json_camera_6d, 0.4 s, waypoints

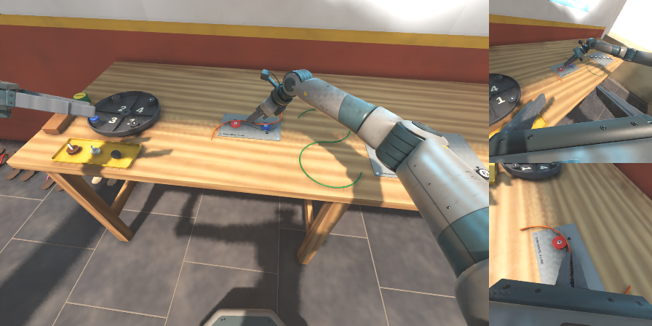R 26 -172 871, -51 25 82, 55 -64 54, 3. L -373 -128 521, 76 5 64, 61 27 -75, 128. Camera 581, 0 -65 -76
{"right": {"position": [0.026, -0.172, 0.871], "rotation": [-0.656, -0.731, -0.188, 0.553, -0.635, 0.539], "gripper": 0.003}, "left": {"position": [-0.373, -0.128, 0.521], "rotation": [0.213, -0.962, -0.171, 0.609, 0.268, -0.747], "gripper": 0.128}}

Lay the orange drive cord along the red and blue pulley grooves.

{"right": {"position": [0.025, -0.165, 0.864], "rotation": [-0.585, -0.802, -0.121, 0.669, -0.562, 0.486], "gripper": 0.000}, "left": {"position": [-0.373, -0.128, 0.521], "rotation": [0.214, -0.962, -0.172, 0.610, 0.269, -0.746], "gripper": 0.128}}
